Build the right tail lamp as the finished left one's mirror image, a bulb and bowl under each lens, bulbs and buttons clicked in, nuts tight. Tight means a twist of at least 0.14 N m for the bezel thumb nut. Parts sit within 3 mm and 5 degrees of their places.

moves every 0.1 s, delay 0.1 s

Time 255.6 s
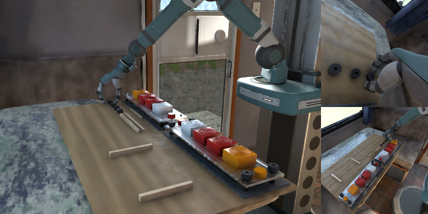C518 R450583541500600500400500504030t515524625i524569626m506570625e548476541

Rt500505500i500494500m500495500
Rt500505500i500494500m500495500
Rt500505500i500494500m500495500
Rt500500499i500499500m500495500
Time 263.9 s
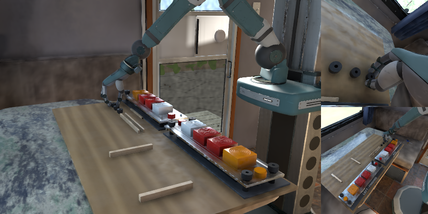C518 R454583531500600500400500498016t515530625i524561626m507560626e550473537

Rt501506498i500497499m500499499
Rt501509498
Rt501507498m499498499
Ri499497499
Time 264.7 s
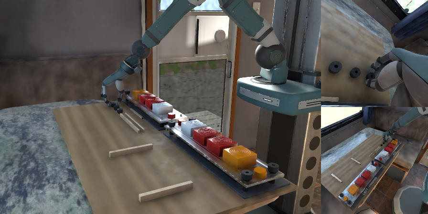C518 R454583531500600500400500498015t515531625i524561626m506560626e550473537

R500493500
R500485500m500497499
R500475500
R502470501
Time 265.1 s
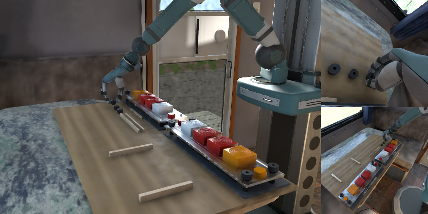C518 R454579531500600500400500498014t515530625i524560626m506559626e551472537

R511472509500502500500
R522478519500504500500
R531487528500505500500
R536495532500506500500t501507498
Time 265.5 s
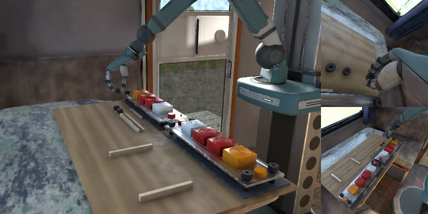C518 R460569536500600500400500502014t515530625i524560626m506559626e559466538

R538500535500507499500
R537501535500508499500i499496498m500497498
R535503533500508499500
R531505528500507500500
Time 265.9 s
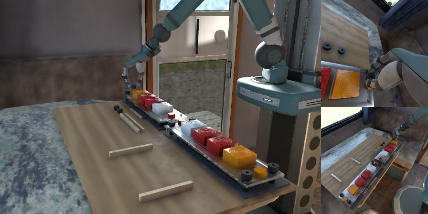C518 R475568550500600500401500512014t515530624i524560625m506559625e570460542

R521508520i499496499
R511510512501502499500
R504508505500501499500
hold
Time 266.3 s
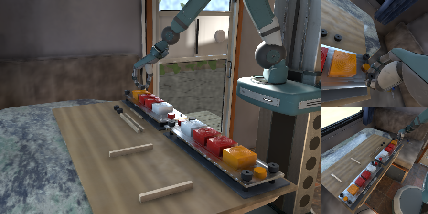C518 R482571556500600500402500517014t515530624i524560625m506559625e575458544

hold
hold
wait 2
R499500500
R499501500
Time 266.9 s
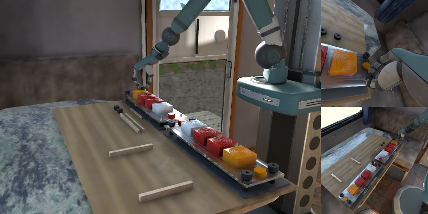C518 R483572557500600500402500518014t515530624i524560625m506559625e574458544

R499503500
R500504500
R500504500
R500504500
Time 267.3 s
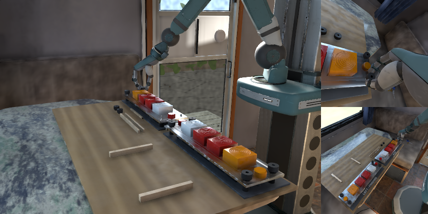C518 R482573557500600500402500518014t515530624i524560625m506559625e573458544

R500504500
R500504500
R500503500
hold
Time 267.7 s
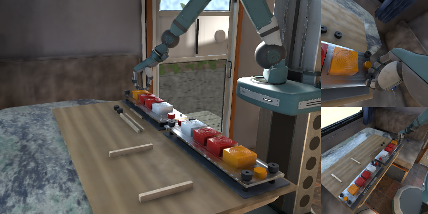C518 R482575557500600500402500518014t515530624i524560625m506559625e572459545

Rt500507498m500498499
hold
Rt500505499i499497500
Rt500502500i500499500m500499500
Rt500499500i500501500m500501500
Rt500497500i500504500m500503500
Rt500497500m500504500
Ri500504500
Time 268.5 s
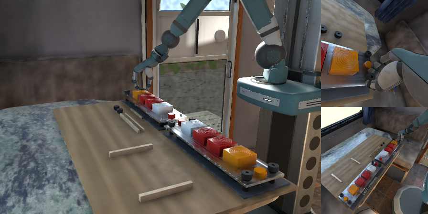C518 R482575557500600500402500518017t514528624i523560625m506561625e572459545

Rt501500500
Ri501505501
R500499501i501505501
R500493501i501506501
R499484500
R497475496500499500500i500504501m500501500
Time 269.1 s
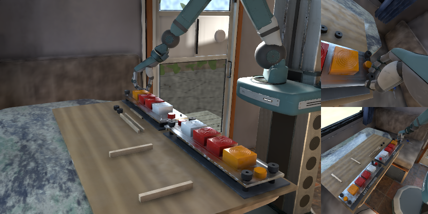C518 R483574557500600500402500518021t515528625i524564625m506563625e573459544

R493471490500497500500t500495500i500505500m500507500
R485477478500494500500
R477487467500492500500t500496500
R471495459500491500500
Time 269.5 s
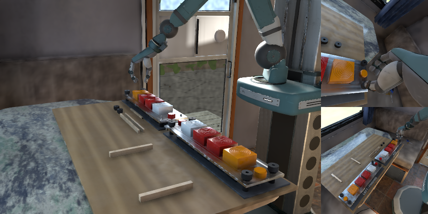C518 R480564553500600500401500514029t515524625i524569626m506568625e577457542

R469499455500490500500
R469501453500490500500
R471503455500491500500
R474510460499493501500
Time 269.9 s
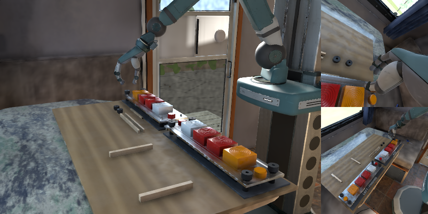C518 R468563536501600500400501500032t515523624i524571625m506570625e569460538

R478518466499494501500
R487527478
R495531490
R500528497
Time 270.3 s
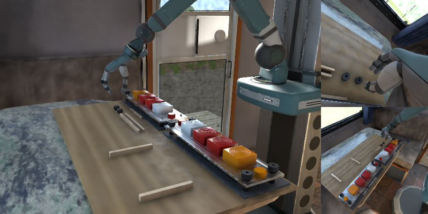C518 R459569522500600500400500492032t515523624i524571625m506570625e559466534

R500520499
R500511499
hold
hold
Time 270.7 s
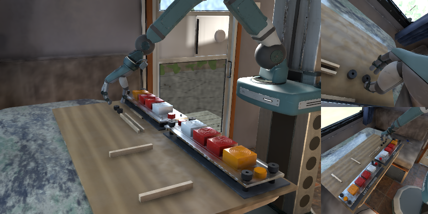C518 R459578522500600500400500492032t515523624i524571625m506570625e555470534

hold
hold
R500501501
R500503501
R500506500
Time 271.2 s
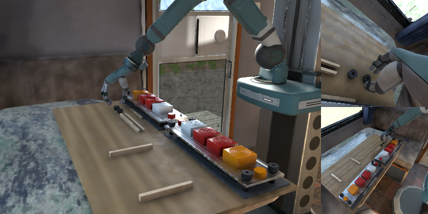C518 R459579522500600500400500492032t515523624i524571625m506570625e555470534

R500508500
R500509500
R500508500
R500506500
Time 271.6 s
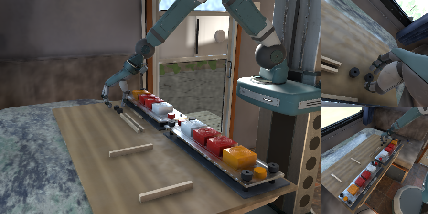C518 R459582522500600500400500492032t515523624i524571625m506570625e553471533

hold
hold
Rt500506500i500495500m500495500
hold
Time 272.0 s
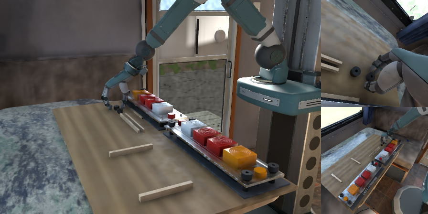C518 R459583522500600500400500492032t515523624i524571625m506570625e552472533

Rt500506500i500495500m500495500
Rt500505500i500495500m500495500
Rt500504500i500495500m500495500
Rt500504500i500494500m500495500
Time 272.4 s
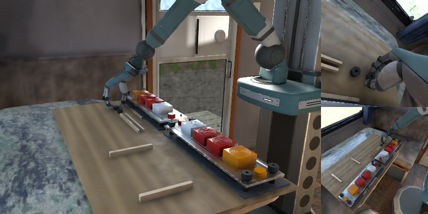C518 R459583522500600500400500492018t515530625i524564626m506563625e552472533

Rt500500499i500496500m500495500
Ri499500500m500495500
Rt500505499i499498499m500499499
Rt501509499i499497499
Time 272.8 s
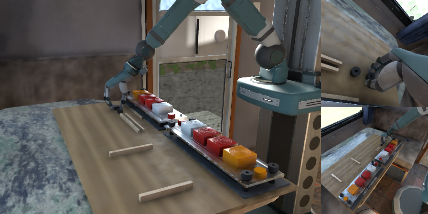C518 R459583522500600500400500492016t515529624i524561626m506559626e552471533

Rt500507499i500497499
hold
Rm500498499
Rt501505499
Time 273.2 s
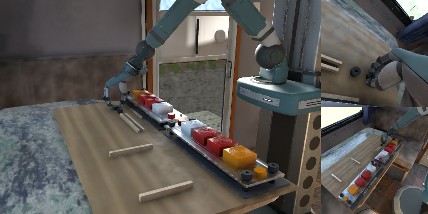C518 R459583522500600500400500492014t515532625i524562626m506561625e552471533

hold
R500498500
R500492500t501506498
R501484500i499496499
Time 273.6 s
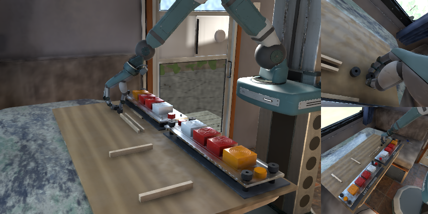C518 R459583522500600500400500492014t515532625i524561626m506561625e553471533

R501474499m500497499
R504469496500499500500
R512473486500497500500
R523482475500494500500
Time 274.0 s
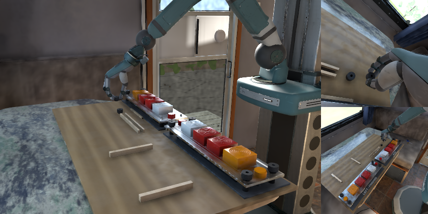C518 R460572520500600500400500491014t515532624i524561626m506560625e558467534

R530490466500492500500
R534495462500491499500t501507499
R535499459500491499500
R536500458500490499500
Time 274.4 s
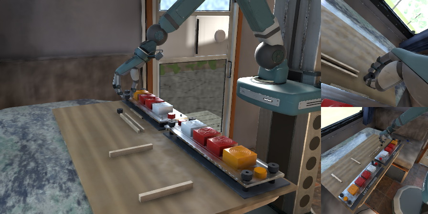C518 R472568507500600500402500480014t515532624i524561626m506560625e567462531

R537500457500490500500t501507498
R537500458500489500500
R536501458500489500500
R534501460500490499500
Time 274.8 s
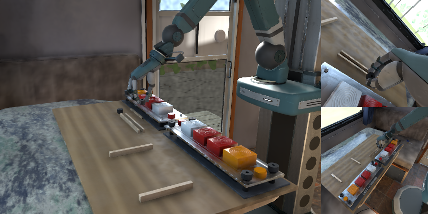C518 R487568491499600501406500465014t515532624i524561626m506560625e575458527

R533503462499490499500
R529504466499491500500
R521508475500493500500
R512509485500496499500
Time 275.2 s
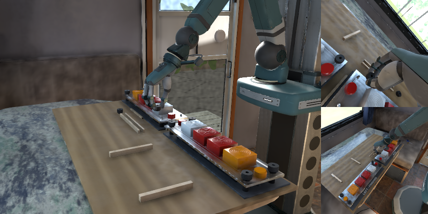C518 R499570477499600500412499453014t515532624i524561626m506560625e580457524

R506507493
hold
hold
R500500499
hold
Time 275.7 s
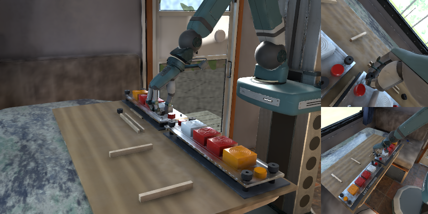C518 R502572475500600500413500451014t515532624i524561626m506560625e580457522

hold
R499500500
R499501500
R500503500
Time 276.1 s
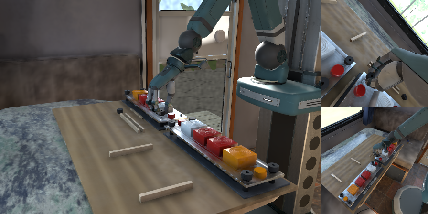C518 R502572474500600500413500451014t515532624i524561626m506560625e580457522

R500504500
R500505500
R500505500
R500504500
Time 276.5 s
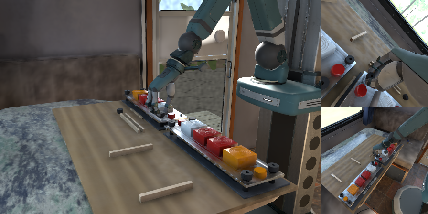C518 R502574474500600500413500451014t515532624i524561626m506560625e579458522

R500504500
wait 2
Rt501505499i499497499m500498499
Rt500502500i500499500m500499500
Rt500499500i500501500m500501500
Rt500497500i500503500m500504500
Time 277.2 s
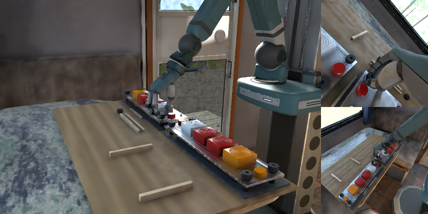C518 R501575474500600500413500451014t515531625i524561626m506560625e578458521

Rt500496500i500504500m500504500
hold
hold
Rt500496500
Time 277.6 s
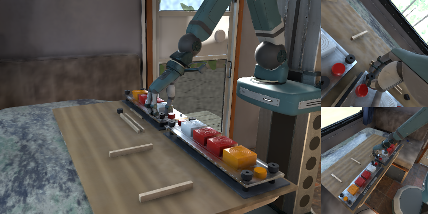C518 R501575474500600500413500451019t515531624i524565626m506564625e578458521

R501499500t500495501
R501493500t500494501
R500484501
R496475504500501500500t500495501
R491472509500503500500t500496500i500505500m500506500
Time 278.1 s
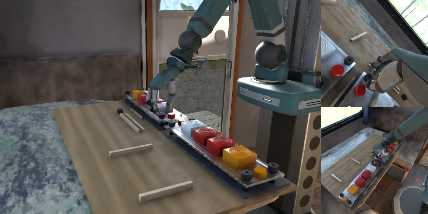C518 R502572474500600500413500451024t515526625i524565626m506564625e580457522

R481478519500506500500
R471486528500508500500t501499499
R464494535500510500500
R462498538500511500500
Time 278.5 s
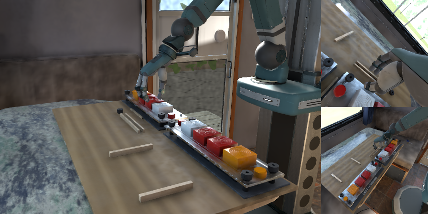C518 R493563483500600500409500459032t515523624i524570626m506570625e582456526

R461500540500511501500
R461501541500510501500
R461502540500510501500
R463504538500509500500
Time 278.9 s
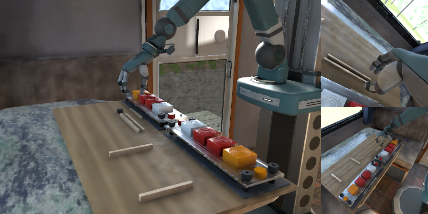C518 R477563498500600500403500474032t515523624i524570626m506570625e574459528

R467510534500508500500
R473517529501506500500
R483526520
R492531510500502501500
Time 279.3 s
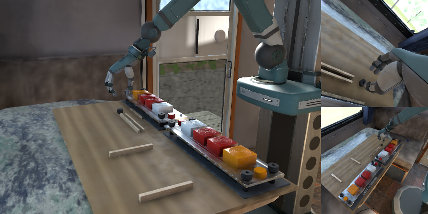C518 R464568510501600500401501484032t515523624i524570626m506570625e564463530

R498527504500501501500
R500520501
R500511501
hold
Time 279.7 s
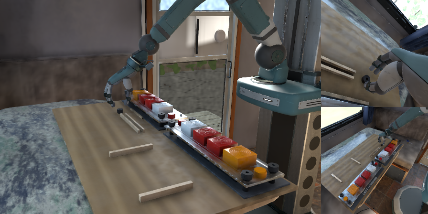C518 R463578512500600500401500485032t515523624i524570626m506570625e558468530

hold
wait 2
R501501500
R501503500
R500506499
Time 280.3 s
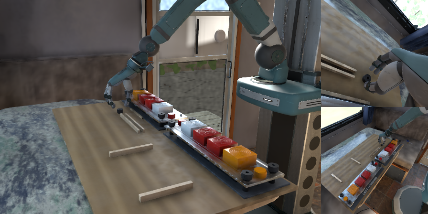C518 R463579512500600500401500485032t515523624i524570626m506570625e557468530

R500509499
R500510500
R500508500
R500505500
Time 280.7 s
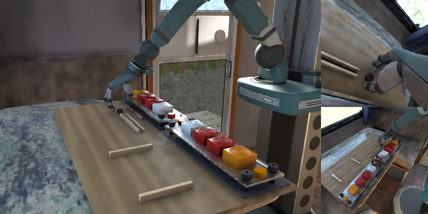C518 R463582512500600500401500485032t515523624i524570626m506570625e555469530

hold
hold
Rt500504500i500493499m500495500
hold
Rm500495500
